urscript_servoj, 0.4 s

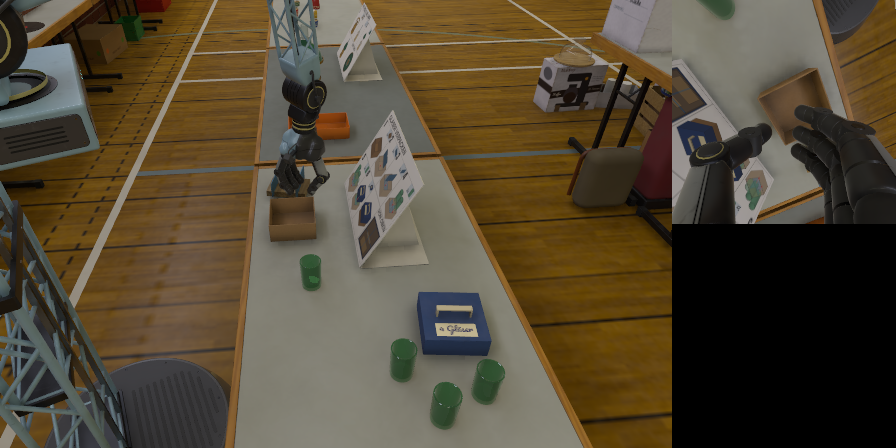R joints -3 63 7 108 -11 12 -111, 623 109 164, -5 7 -100, -62 78 8, 27, tips 0 -29 175, 30 22 178, 0 22 178, -30 22 178. Torso joints 814. Base. Camera 208 -919 893, 35 70 -62, 89 -46 -1
servoj([-0.0507, 1.0955, 0.1246, 1.8792, -0.1897, 0.2172, -1.9421])
rq_move(210)
set_thumb([0.000, -0.029, 0.175])
set_index([0.030, 0.022, 0.178])
set_middle([0.000, 0.022, 0.178])
set_ring([-0.030, 0.022, 0.178])
set_torso([0.814])
set_base([0.000, 0.000, 0.0000])

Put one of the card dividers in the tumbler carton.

servoj([-0.1724, 1.1758, 0.1491, 1.7055, -0.1910, 0.3151, -1.9458])
rq_move(224)
set_thumb([0.000, -0.026, 0.175])
set_index([0.030, 0.023, 0.178])
set_middle([0.000, 0.024, 0.178])
set_ring([-0.030, 0.024, 0.178])
set_torso([0.812])
set_base([0.000, 0.000, -0.0001])
